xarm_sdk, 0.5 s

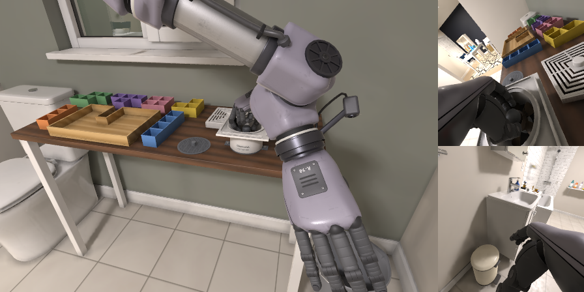R 605 -69 133, 41 15 -90, 35 -94 0, 96, tips 15 -12 123, 26 105 124, 5 106 125, -16 106 122, -40 102 103. L 301 330 69, 0 0 -100, 87 49 0, 32, tips 14 -23 124, 23 -70 125, 5 -70 126, -11 -40 66, -27 -38 59. Base. Camera 553 -344 427, -40 76 -51, 90 44 -3
right.set_servo_cartesian([605.3, -68.7, 133.2, 180.0, -25.8, 20.2])
right.set_gripper_position(850)
right.move_thumb(15.0, -12.1, 123.1)
right.move_index(25.9, 105.4, 124.4)
right.move_middle(5.0, 106.3, 125.3)
right.move_ring(-16.1, 106.2, 121.7)
right.move_little(-39.7, 102.0, 103.2)
left.set_servo_cartesian([300.8, 329.6, 69.3, -179.9, 0.1, 119.6])
left.set_gripper_position(281)
left.move_thumb(14.5, -23.2, 124.0)
left.move_index(22.6, -70.2, 124.9)
left.move_middle(5.0, -69.8, 125.6)
left.move_ring(-11.3, -40.0, 65.9)
left.move_little(-27.1, -37.6, 59.1)
base.move(0.0, 0.0, 0.0)

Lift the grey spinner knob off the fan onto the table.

right.set_servo_cartesian([605.6, -68.8, 133.5, 180.0, -25.8, 20.2])
right.move_thumb(15.0, -12.0, 123.1)
left.set_servo_cartesian([300.7, 330.8, 69.3, -179.8, -0.3, 119.4])
left.set_gripper_position(283)
left.move_thumb(14.4, -23.3, 123.9)
left.move_index(23.0, -70.9, 125.5)
left.move_middle(5.0, -70.1, 125.6)
left.move_ring(-11.3, -40.0, 66.0)
left.move_little(-27.5, -38.3, 58.7)
base.move(-0.1, 0.1, 0.0)
